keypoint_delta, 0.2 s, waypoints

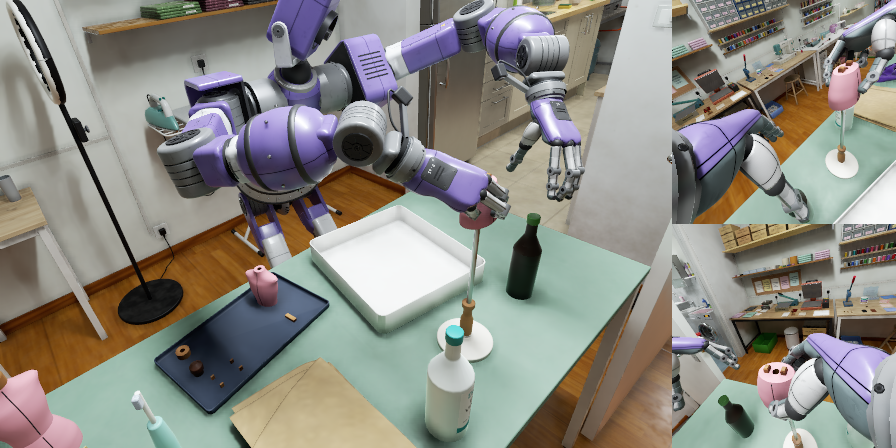R 191 338 551, 50 73 46, 68 0 -73, 42, tips 15 18 124, 24 74 125, 6 76 125, -10 43 56. L 323 372 668, -25 97 -7, -29 0 96, 96, tips 15 12 123, 21 -106 124, 4 -106 125, -13 -107 122. Base. Camera 661, -5 55 84, 100 9 0

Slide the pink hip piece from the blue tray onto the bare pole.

R500506499508501491490501513t501511498i499495500m500495499r500499500 L498500501502500499504499499 B500500500
